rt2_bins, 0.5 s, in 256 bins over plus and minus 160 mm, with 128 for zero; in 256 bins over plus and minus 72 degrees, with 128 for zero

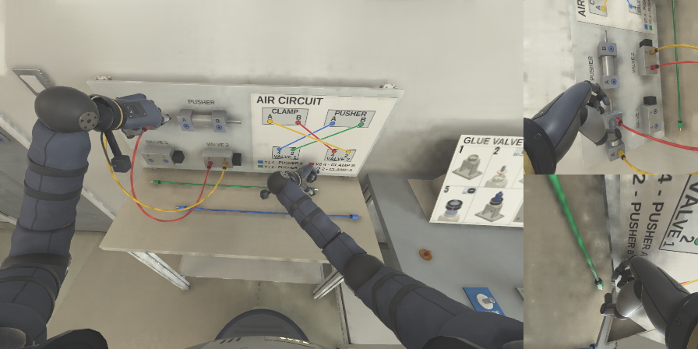R 589 -190 30, -5 -76 -65, 100 -7 0, 17, tips 17 24 106, 17 69 107, 6 44 75, -10 40 66, -21 40 59. L 558 310 313, 49 45 -74, -66 75 2, 17, tips 17 -24 106, 17 -69 107, 7 -43 74, -10 -40 66, -22 -39 59. Base. Camera 126 1 651, 64 1 -77, 2 -100 0

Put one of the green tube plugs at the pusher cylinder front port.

0 129 127 119 127 128 129 207 128 128 128 128 128 128 128 128 128 128 128 128 128 128 128 128 128 128 128 128 128 210 128 128 128 128 128 128 128 128 128 128 128 128 128 128 128 128 128 128
